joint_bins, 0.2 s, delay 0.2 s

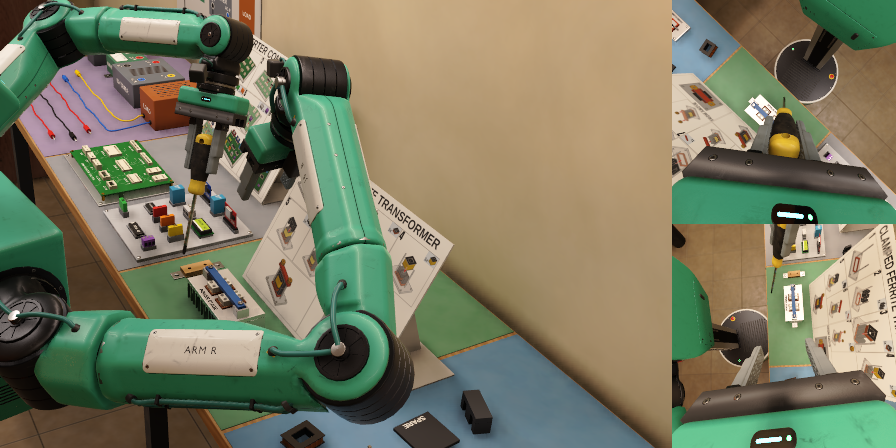R joints 114 58 -73 113 -49 91 -20, 436 -196 359, 2 49 -87, 100 -5 -1, 62. L joints 116 28 -91 96 139 -94 -83, 470 37 287, -37 -21 -91, -43 90 -3, 32. Torso joints 498. Camera -213 -1099 922, 57 66 -49, 77 -63 6

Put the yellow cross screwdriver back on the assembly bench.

124 117 128 131 126 106 135 143 138 145 119 156 124 182 190 0 128
